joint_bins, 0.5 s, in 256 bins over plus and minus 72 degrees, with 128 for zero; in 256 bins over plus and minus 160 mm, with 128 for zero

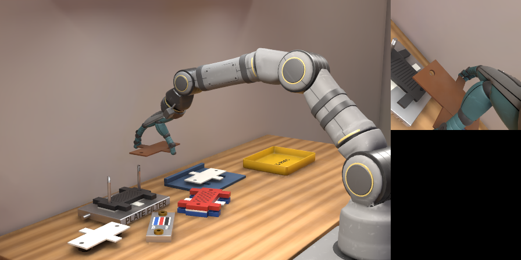R joints 17 39 17 67 -12 37 -4, 662 -54 946, 2 -5 -100, 100 3 2, 81, tips 13 -19 98, 18 98 99, 3 98 101. Torso joints 476. Base. Camera -313 1111 1337, 57 -79 -22, -81 -59 0

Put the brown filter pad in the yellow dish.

157 134 139 128 135 127 101 255 128 128 128 128 128 128 128 128 128 128 128 128 128
